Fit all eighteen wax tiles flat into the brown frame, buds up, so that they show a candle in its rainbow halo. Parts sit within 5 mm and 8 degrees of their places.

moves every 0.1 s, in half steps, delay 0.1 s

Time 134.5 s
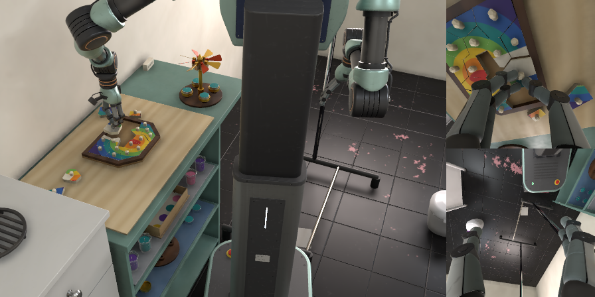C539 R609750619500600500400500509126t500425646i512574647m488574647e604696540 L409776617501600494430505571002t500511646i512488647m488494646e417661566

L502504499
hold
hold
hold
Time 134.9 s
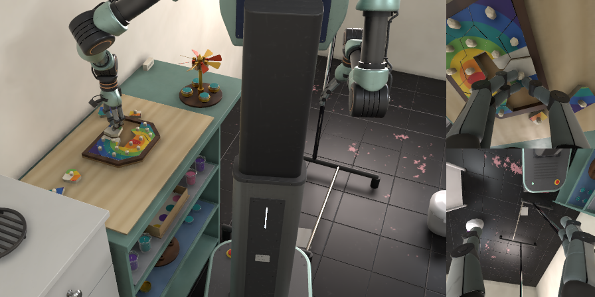C539 R609750619500600500400500509126t500425646i512574647m488574647e604696540 L409777617501600494429505571002t500511646i512488647m488494646e418663565

L503498501
L504502500499498498500
L504508500
L502512499500498500500
L499512498
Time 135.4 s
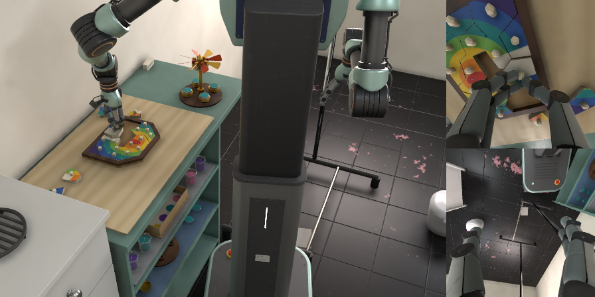C539 R609750619500600500400500509126t500425646i512574647m488574647e604696540 L409779617502600493429506570002t500511646i512488647m488494646e419665565

L499510498
L499506498
L501504497
hold
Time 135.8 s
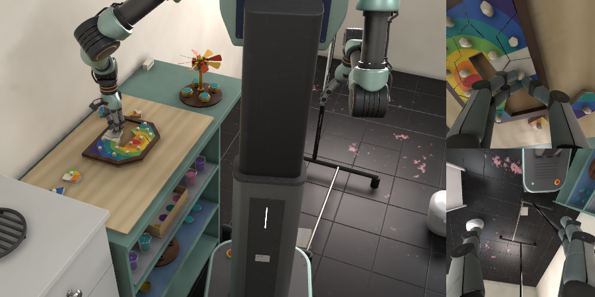C539 R609750619500600500400500509126t500425646i512574647m488574647e604696540 L409781617502600493429506570002t500511646i512488647m488494646e420667565

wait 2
L502500499t500499500i500503499
Lt500499500i500501500
Lt500502500i500498500m500498500
Lt500503500i500497500m500497500
L500498500t500504500i500496500m500495500
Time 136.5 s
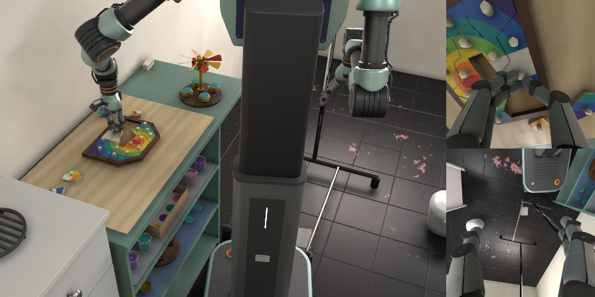C539 R609750619500600500400500509126t500425646i512574647m488574647e604696540 L409781617501600493429506570005t500512646i512487648m488493646e421667565

L500494500t500508500i500494500m500491501
L500478500t500508500i500496500
L499464498t500504499i500498499m500494500
L488460488500492500500t500501500m500497500
